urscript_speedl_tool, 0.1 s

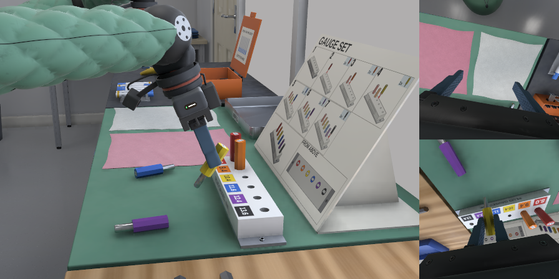R 3 259 709, 35 93 4, -13 0 99, 20. L -171 182 1252, 0 100 0, -10 0 100, 110. Base. Camera 362, 0 31 95, 100 0 0

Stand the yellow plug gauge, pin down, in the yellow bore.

speedl(in_tool([-0.078, 0.068, 0.006, 0.00, -0.70, 0.00]), a=5) # right
rq_move(255) # right
speedl(in_tool([0.000, 0.000, 0.000, 0.00, 0.00, 0.00]), a=5) # left
rq_move(0) # left
set_base([0.000, 0.000, 0.00])
